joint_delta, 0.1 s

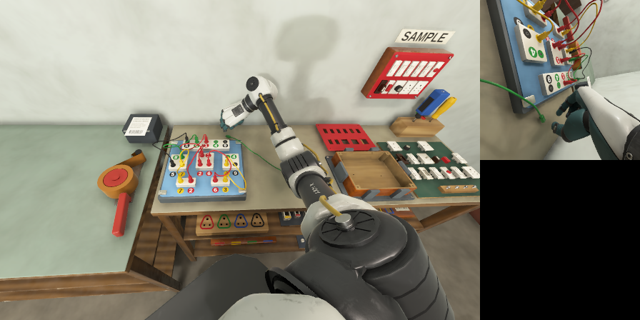R joints 42 38 75 72 -91 -96, 585 -405 64, 46 -4 -89, 7 100 0, 5, tips 15 32 124, 15 61 126, 7 43 75, -10 40 66, -21 39 60. Torso joints 284. Base. Head -38 46. Camera 96 -54 578, 48 -42 -77, -61 -79 5

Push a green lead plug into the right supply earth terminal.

R493510482536517485501i500500500m500500500r500500500l499500499 B500500500
